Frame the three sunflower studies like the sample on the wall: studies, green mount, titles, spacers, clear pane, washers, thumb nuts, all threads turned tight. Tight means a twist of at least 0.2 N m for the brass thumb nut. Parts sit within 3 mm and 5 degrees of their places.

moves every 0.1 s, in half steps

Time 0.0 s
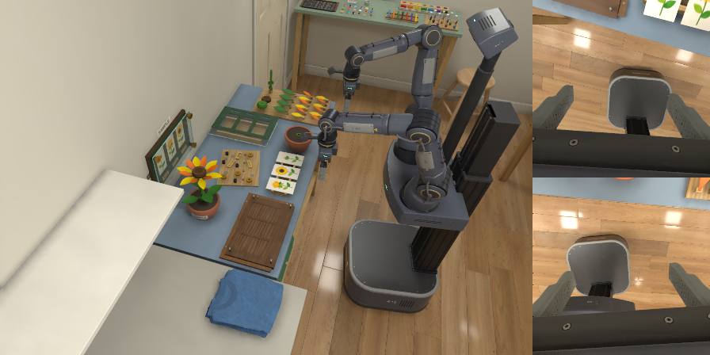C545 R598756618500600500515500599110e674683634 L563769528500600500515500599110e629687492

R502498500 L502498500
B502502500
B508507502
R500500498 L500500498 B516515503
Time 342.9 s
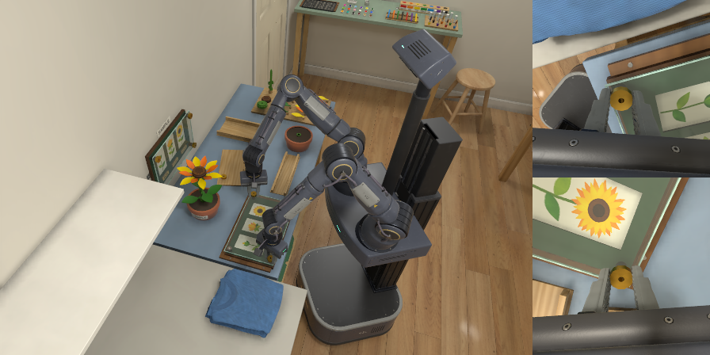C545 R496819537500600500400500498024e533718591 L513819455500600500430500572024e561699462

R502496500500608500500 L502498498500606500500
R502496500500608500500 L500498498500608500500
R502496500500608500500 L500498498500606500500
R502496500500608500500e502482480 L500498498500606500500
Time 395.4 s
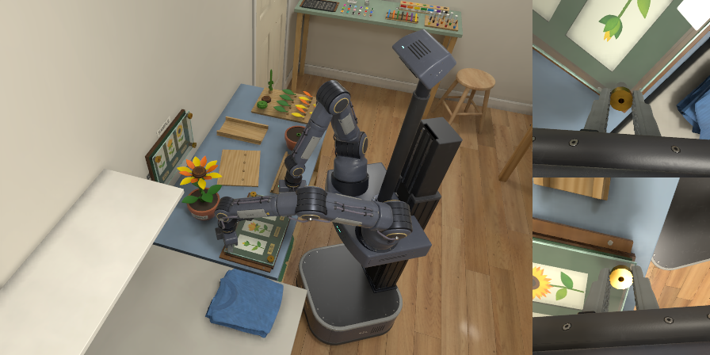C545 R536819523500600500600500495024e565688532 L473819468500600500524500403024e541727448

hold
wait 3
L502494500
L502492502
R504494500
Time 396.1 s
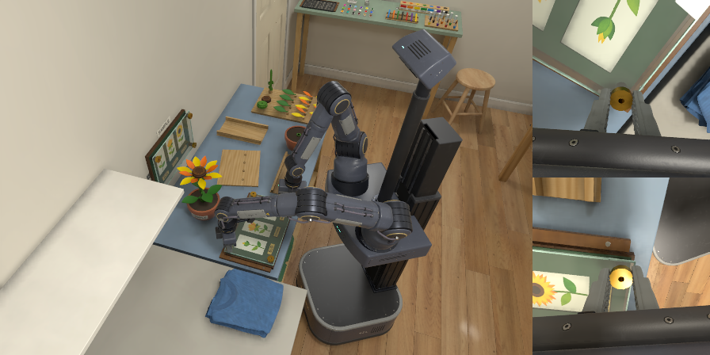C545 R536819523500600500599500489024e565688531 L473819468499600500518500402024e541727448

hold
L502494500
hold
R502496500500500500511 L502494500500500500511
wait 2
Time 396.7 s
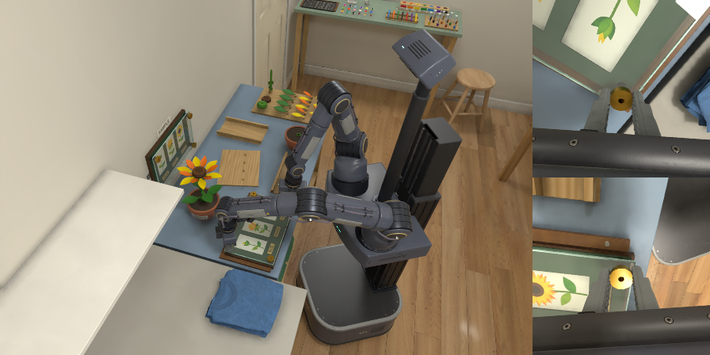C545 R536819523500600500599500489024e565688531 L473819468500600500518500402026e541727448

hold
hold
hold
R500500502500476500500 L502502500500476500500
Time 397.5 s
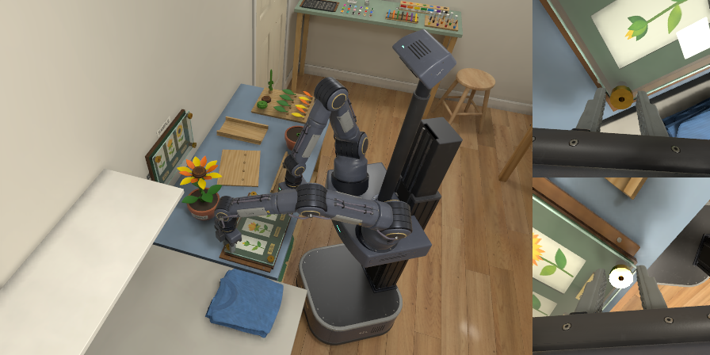C545 R536819523500600500588500547035e562688537 L473819468500600500570500429035e542726451

R500498500500394500500 L502498500500392500500
R502498500500390500500 L502498500500390502500
R502500500500392500500 L502498500500392502500
R502500500500394500500 L502498500500392500500e500496530
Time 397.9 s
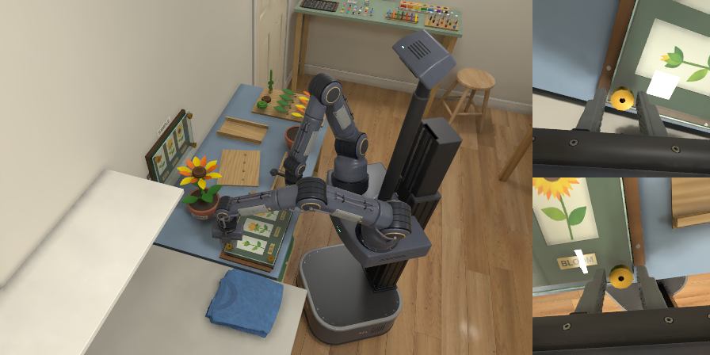C545 R536819523500600500529500596035e558688545 L473819468500600500600500499035e542724456

R502498500500394500500 L502498500502392500500
R502498500500394500500 L502498500500392500500
R502498500500394500500 L504498500500392500500
R502498500500392500500 L502498502500392500500
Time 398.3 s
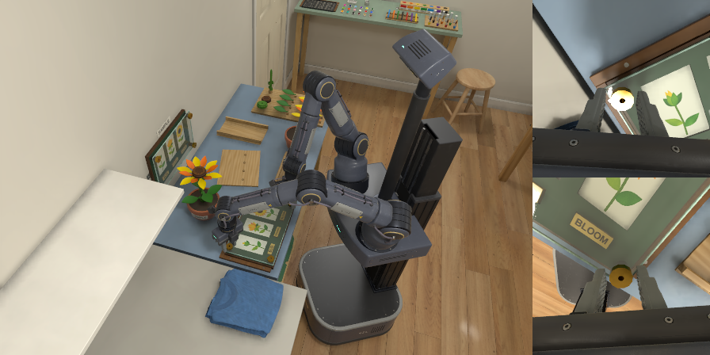C545 R536819523500600500453500588035e554689551 L473818468500600500571500571035e542723461

R502500500500392500500 L502500500500394500500
R502500498500390500500 L502500500500390500500
R502500500500394500500 L502498498500392500500
R502498500500392500500 L502496500500390500500
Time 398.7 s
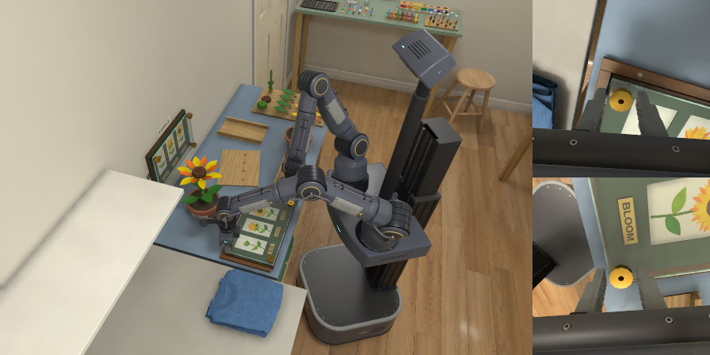C545 R536819523500600500404500529035e550691558 L473819468500600500501500600035e543724466

R502498500500392500500 L502498500500392502500
R502498498500390500500 L502498500500392502500e502506531
R502500500500392500500 L504500500500392500500
R502500500500392500500 L502498500500390500500
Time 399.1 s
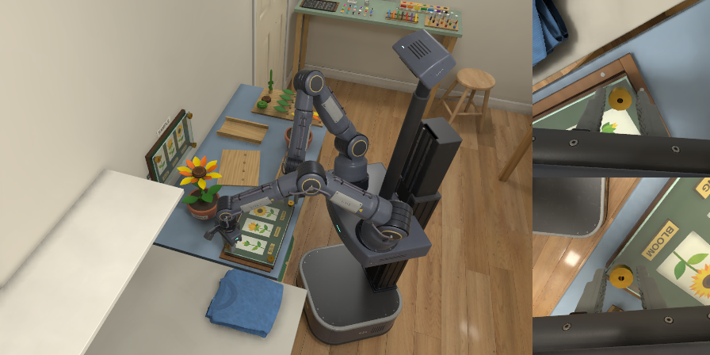C545 R536819523500600500412500453035e547694564 L473819469500600500430500571035e543725472

R502498500498394500500 L502498498500392500500
R502498498500390500500 L502498498500392502500
R502500500500390500500 L502498500500392502500
R502500500500392500500 L502498500502392500500
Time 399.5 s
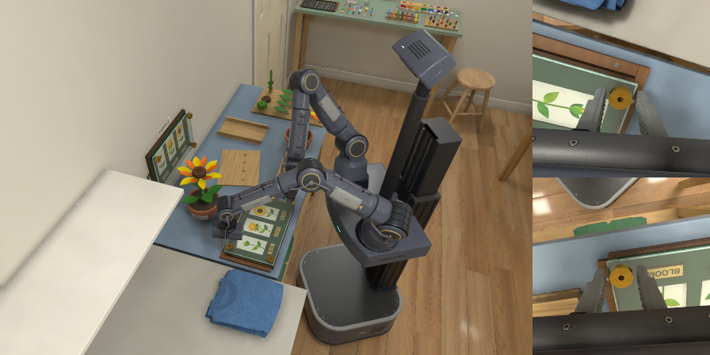C545 R536819523500600500471500404035e544698570 L473818468500600499400500501035e543726477

R502498500500392500500 L502500500502390500500
R502498498500392500500 L502500498500390500500e501516526
R502500498500390500500 L502498500500390500500
R502500500498414500500 L502498500500416500500
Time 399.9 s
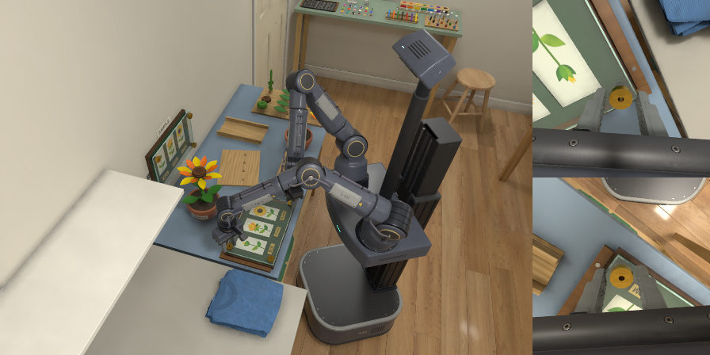C545 R536819523500600500547500412035e541701575 L473819469500600500429500430035e544728482

R502498500500458500500 L502498498500458500500
R502498498500488500500 L502498498
hold
hold
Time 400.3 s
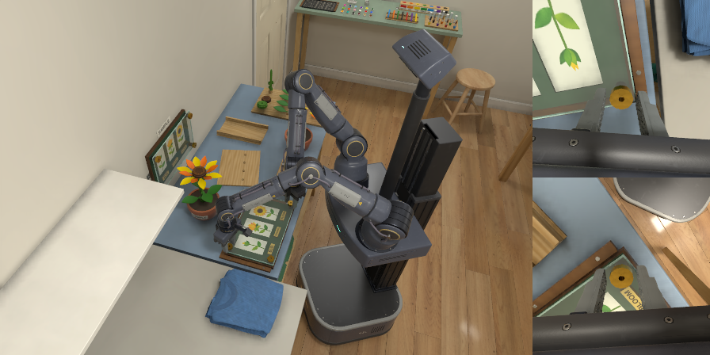C545 R536819523500600500563500422035e540702576 L473819468500600500443500418035e544729483

hold
hold
R502502498 L502500498
hold
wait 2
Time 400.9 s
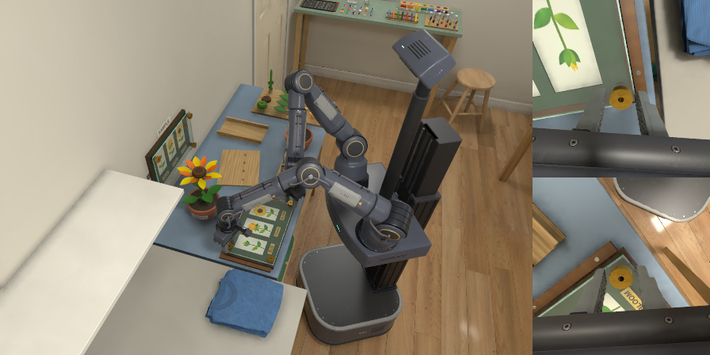C545 R536819523500600500563500422035e540702576 L473819468500600500443500418035e544729483

R502498500500500502465 L502498500500500500465
hold
R502498500500500500500
L502500498
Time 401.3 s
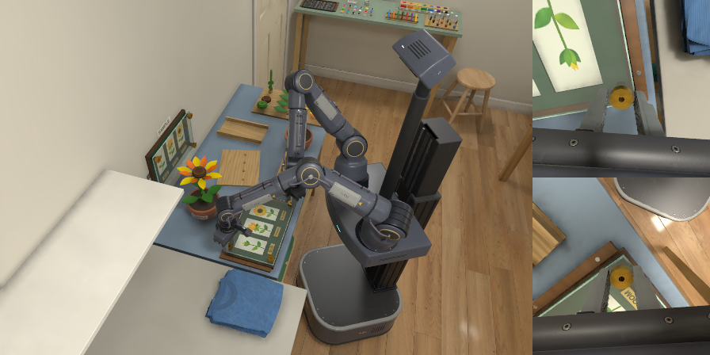C545 R536819523500600500563500422026e540702576 L473819468500600500443500418030e544729483

hold
hold
R502500498500506500500 L502500498500506502500
R502500498500544500500 L502500498500542502500
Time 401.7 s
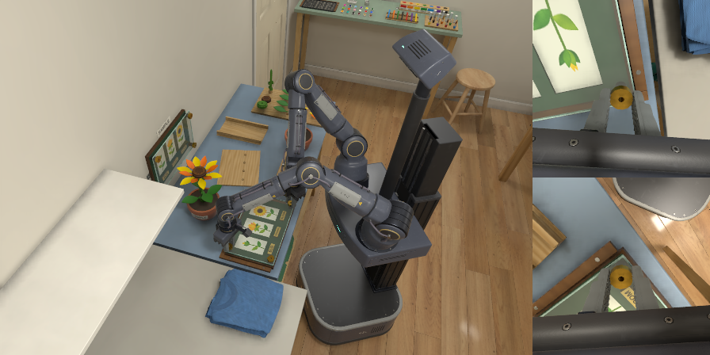C545 R536819523500600500562500421024e540702576 L473819468500600500442500419024e544729483

R502500498500584500500 L502500498500584500500
R502500498500604500500 L502500498500604500500
R502500500500608500500 L502500498500608500500
R502500500500610500500 L502500498500608500500
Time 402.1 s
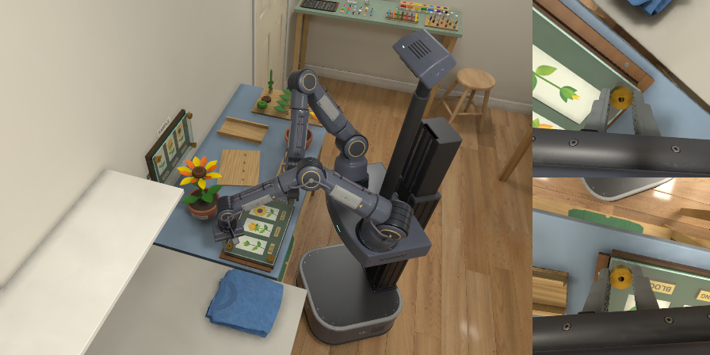C545 R536819523500600500489500401024e542699571 L473819469500600500402500482024e543727478

R502500500500610500500 L502500498500610500500e496496481
R502500500500610500500e510490481 L500498498500610500500
R502500500500608500500 L500498498500608500500
R502500500500610500500 L500498498500610500500
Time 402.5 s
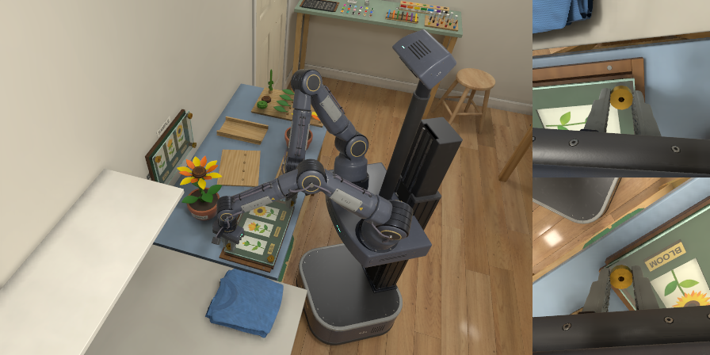C545 R536819523500600500422500438024e545696567 L473819469500600500418500557024e543725474

R502500500500608500500 L498498498500610500500
R502500500500608500500 L498498498500608500500
R502500500500606500500 L498498498500606502500
R502498500500608500500 L498498498500608502500
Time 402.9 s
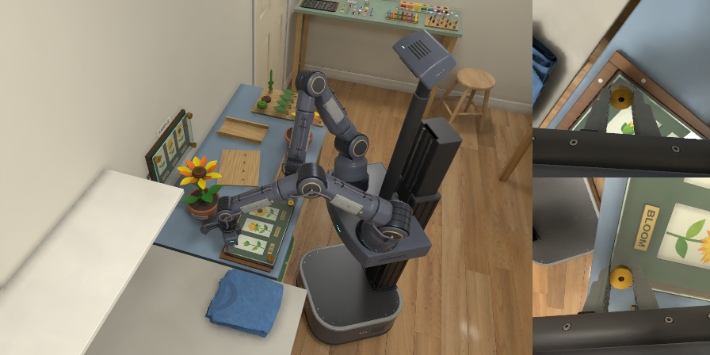C545 R536819523500600500401500510024e548693561 L473819468500600500482500598024e543724468

R502498500500610500500 L498498498500610502500
R502498500500610500500 L498498500500610502500
R502498500500608500500 L498498500500608500500
R502498500500608500500 L498498500500608500500
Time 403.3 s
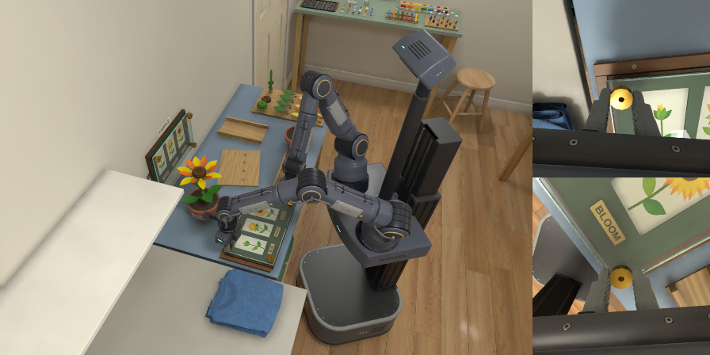C545 R536819523500600500438500578024e552690554 L473819468501600500557500582024e542724463

R502498500500610500500 L498498500500610500500
R502498500500608500500 L498498502502608500500
R502498500500608500500 L498498502502608500500e497506479
R502498500500608500500 L500498502502608500500
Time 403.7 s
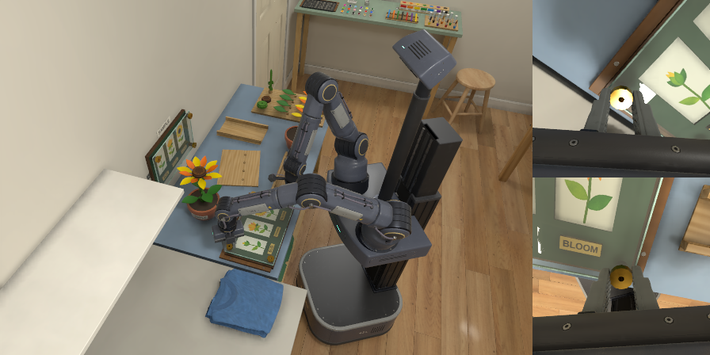C545 R536819523500600500511500599024e556689547 L473819468500600500598500518024e542724458

R502498500500610500500 L500498502502612500500
R502498500500608500500 L500498502502610500500
R502498500500610500500 L500498502500610500500
R502498500500608500500 L502498502500608500500
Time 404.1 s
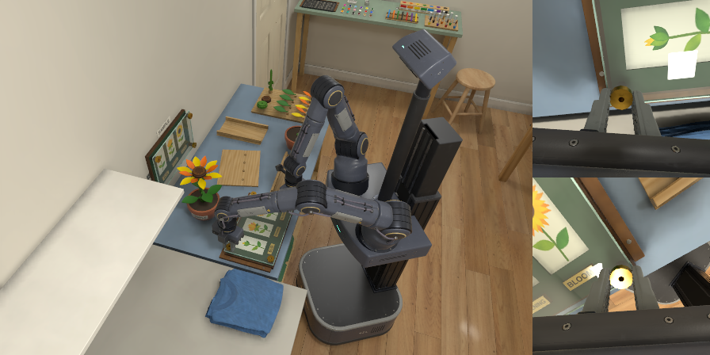C545 R536819523500600500572500569024e560688540 L473819468500600500587500451024e542725453

R502498500500606500500 L502498502500608500500
R502498500500608500500 L502498500500610500500
R502498498500602500500 L502498500500602500500
R502498500500566500500 L502498500500566500500
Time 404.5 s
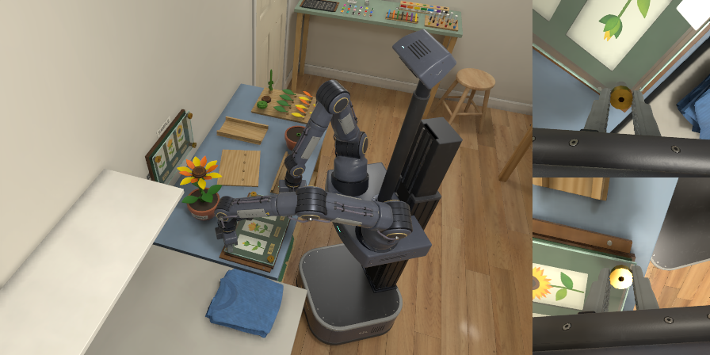C545 R536819523500600500600500493024e564688532 L473819468500600500523500403024e541727448

hold
R500498500
L502498500500500500500
hold
R500498500500500500511 L502498500500500500511
hold
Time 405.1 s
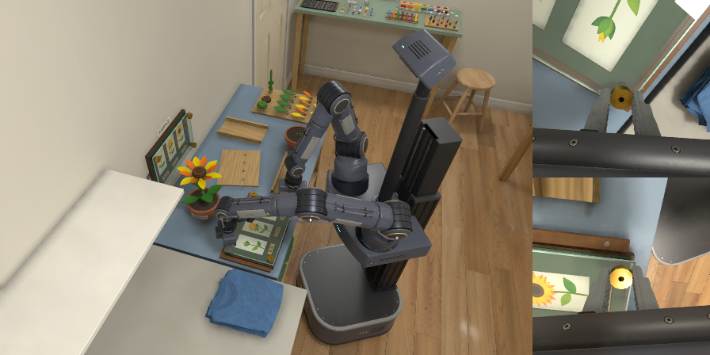C545 R536819523500600500599500489024e565688531 L473819468500600500518500402024e541727447

hold
hold
hold
hold
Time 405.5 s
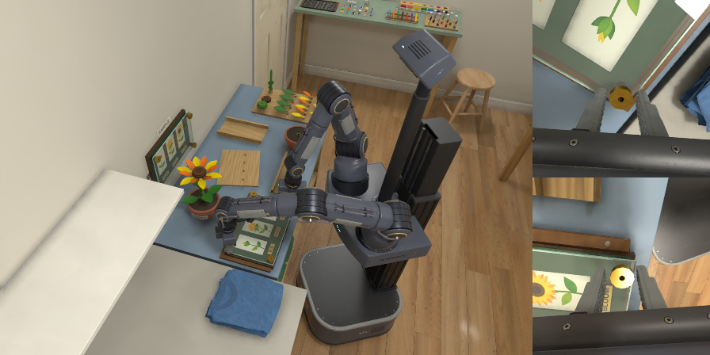C545 R536819523500600500599500489035e565688531 L473819468500600500518500402035e541727447

R504498500500492500500 L502498500500494500500
R504498500500456500500 L502498500500456500500
R502500500500416500500 L502498500500416500500
R500500500500396502500 L502498500502398500500
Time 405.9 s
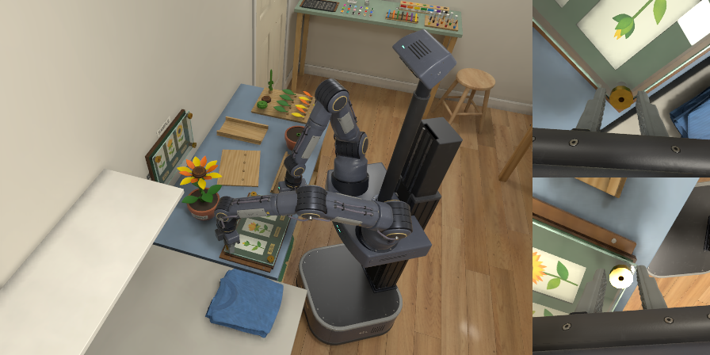C545 R536819523500600500596500528035e563688534 L473819468500600500554500416035e541727449

R500498500500390502500 L502498500500390500500
R504498500500390500500e476502543 L504498500500390500500
R504498500500390498500 L502498502500390500500e504492533
R502500502500394500500 L502498500500392502500
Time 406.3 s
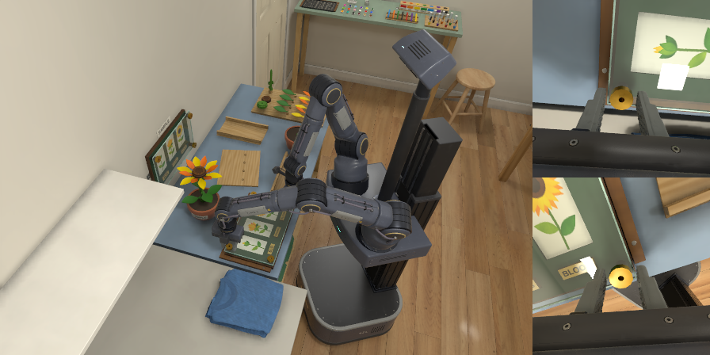C545 R536819523500600500547500588035e559688542 L473819468500600500598500479035e542725454

R500498500500392500500 L502498500500390500500
R502500500500392500500 L502498500500390500500
R502500500500394500500 L502498500500392500500
R502498500500390500500 L502498500500390500500
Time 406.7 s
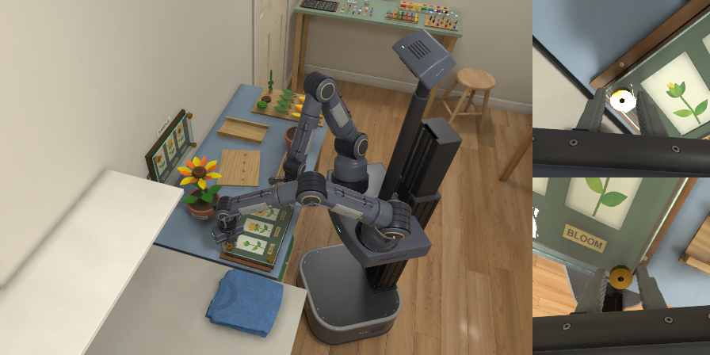C545 R536819523500600500472500596035e555689549 L473819468500600500584500555035e542724459

R502498500500392500500 L502500500500392500500
R502500500500392500500 L502500500500390500500
R502500500500392500500 L502498500500392500500
R502498500500392500500 L502498500500392500500
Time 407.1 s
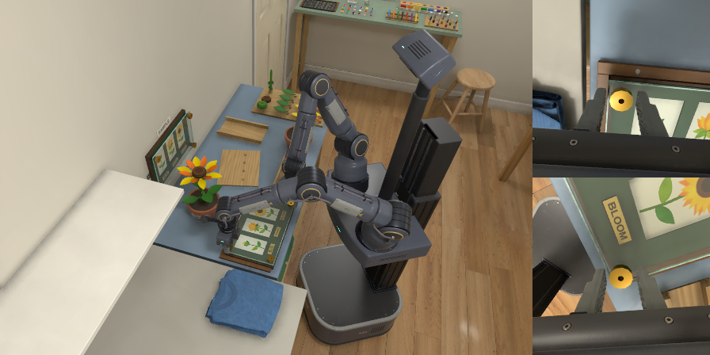C545 R536819523500600500412500548035e551691556 L473819468500600500521500598035e542724464

R502498500500392500500 L502498500500390500500
R502500498500390500500 L502498500500390502500
R502500498500392500500 L502498498500394502500
R502498500500390500500 L504500500500390500500
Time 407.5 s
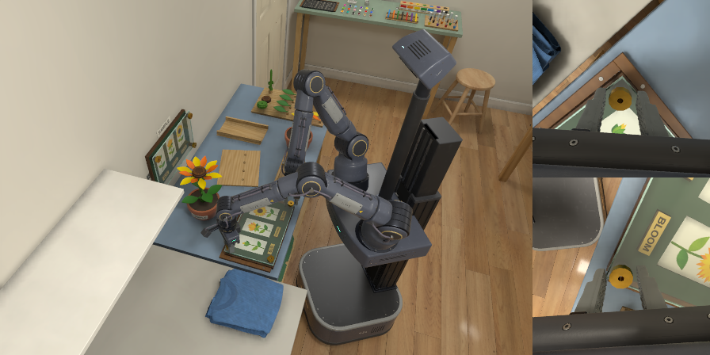C545 R536819523500600500404500472035e547694562 L473819468500600500446500584035e543724469

R502498500500392500500 L504500500500390500500e500510530
R502500500500390500500 L502498500500390500500
R502500500500392500500 L502498498500392500500
R502498498500392500500 L502498498502392502500
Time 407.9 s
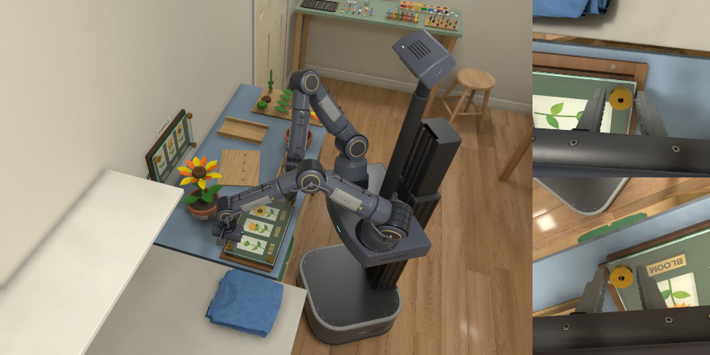C545 R536819523500600500453501412035e544697568 L473819468500600500402500520035e543726475

R502498498500392500500 L502498500500392502500
R502500500498392500500 L502498500500392500500
R502500500498392500500 L502500500500392500500
R502500500500392500500 L502498498500392500500e501516526
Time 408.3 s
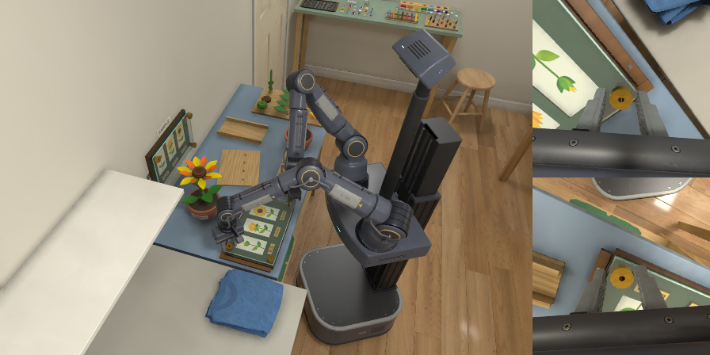C545 R536819523500600500529500404035e541701574 L473819468500600500416500445035e543727480

R502498498500400502500 L502498498500400500500
R502498500500436502500 L502498500500436502500
R502498498500474500500 L502498498500474502500
R502500498 L502498500
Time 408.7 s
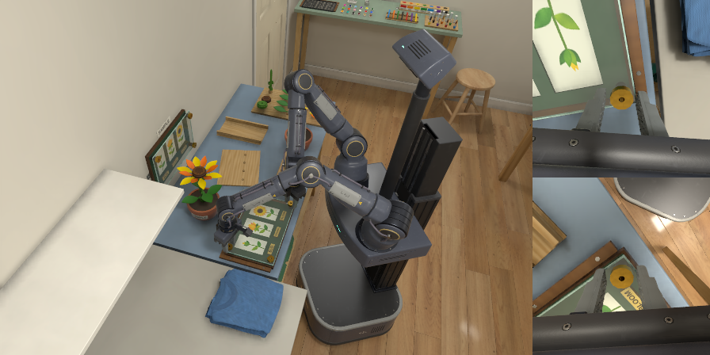C545 R536819523500600500563500423035e540703576 L473819468500600500444500417035e544729483

hold
R502500500500502500465 L502500500500502500465
hold
L502498498
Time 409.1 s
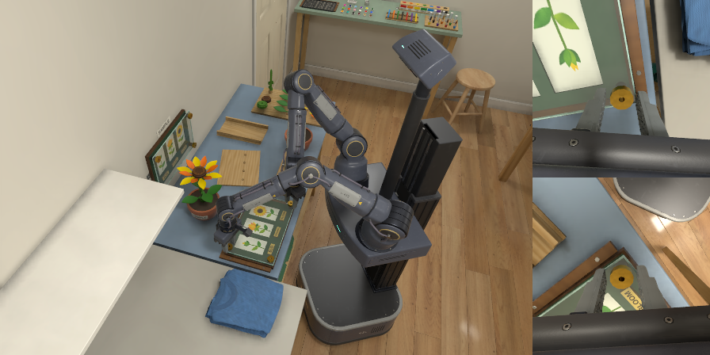C545 R536819523500600500563500422035e539703576 L473819468500600500443500418035e544729483

hold
hold
hold
R502498500500506500500 L502498500500506500500
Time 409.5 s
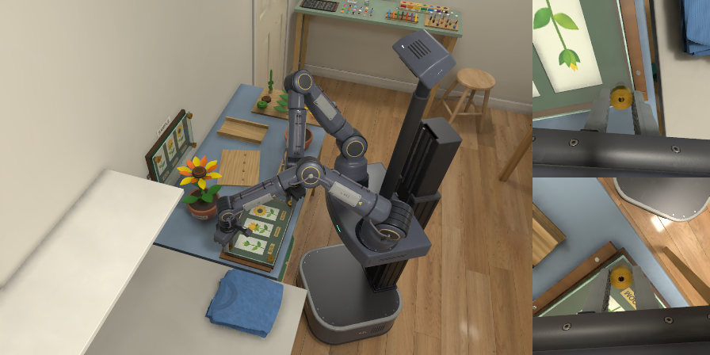C545 R536819523500600500563500422024e539703576 L473819468500600500443500418024e544729483

R502498500500544500500 L502498498500542500500
R502498500500584500500 L502498498500584500500
R502498500500606500500 L502498498500606500500
R502498500500610500500 L502498498500610500500
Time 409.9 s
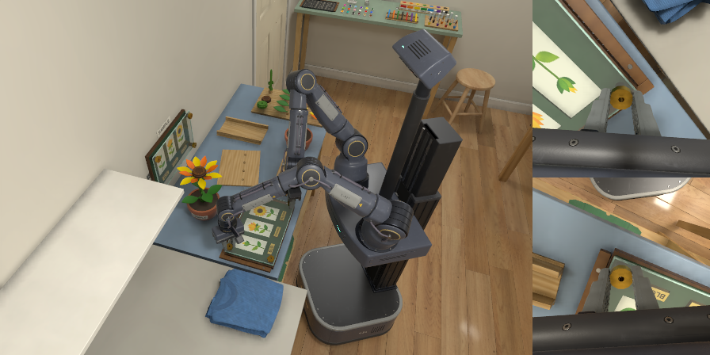C545 R536819523500600500509500400024e541700573 L473819468499600500407499463024e544727480

R502498500500608500500 L502498498500608500500
R502498500500610500500 L502498498500610500500
R502498500500610500500 L500498498500610500500
R502498500500608500500 L500498498500608500500e497500479
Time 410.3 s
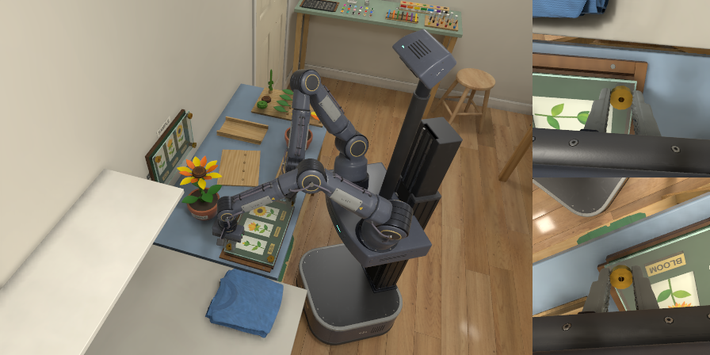C545 R536819523500600500435500424024e544697568 L473819469500600500409499540024e543725474

R502498500500608500500 L500498498500608500500
R502498500500608500500 L500498498498608500500
R502498500500610500500 L500498498498608500500
R502498500500608500500 L498498498500608500500
